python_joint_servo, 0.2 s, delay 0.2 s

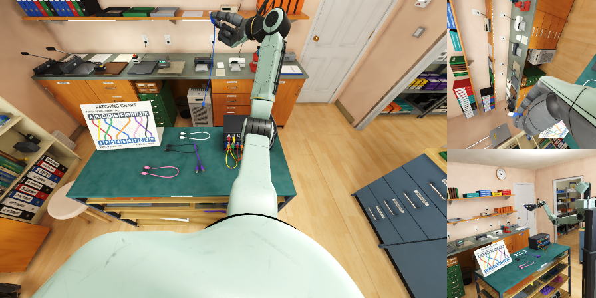R joints -17 69 70 59 -82 106, 740 447 1528, -19 94 28, 58 33 -75, 0, tips 22 43 149, 21 69 150, 9 54 78, -14 51 69. Torso joints 703. Base. Head 30 52. Camera 95 38 1676, 53 31 -79, 50 -87 0
arm.servo_j([-0.300, 1.210, 1.225, 1.034, -1.439, 1.859])
arm.gripper.move(0.000)
arm.move_thumb(0.022, 0.043, 0.149)
arm.move_index(0.021, 0.069, 0.150)
arm.move_middle(0.009, 0.054, 0.078)
arm.move_ring(-0.014, 0.051, 0.069)
torso.move(0.703)
base.move(0.000, 0.000, 0.000)
head.move(0.523, 0.907)

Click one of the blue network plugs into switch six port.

arm.servo_j([-0.186, 1.274, 0.997, 1.153, -1.397, 1.839])
arm.move_thumb(0.023, 0.051, 0.146)
arm.move_index(0.023, 0.060, 0.147)
arm.move_middle(0.009, 0.054, 0.077)
arm.move_ring(-0.013, 0.052, 0.069)
head.move(0.522, 0.907)
